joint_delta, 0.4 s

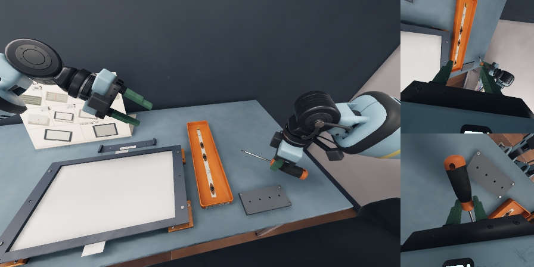R joints 102 70 -75 131 -91 95 12, 379 -303 111, 1 0 -100, -74 67 -1, 26. L joints 124 45 -89 95 130 -62 45, 523 98 259, -1 -73 -68, 1 -68 73, 64. Torso joints 429. Base. Head -10 45. Camera 182 -14 491, 70 -13 -70, -18 -98 0

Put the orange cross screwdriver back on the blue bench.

R500499500497500500499474 L500498500498500500499500 B502498518
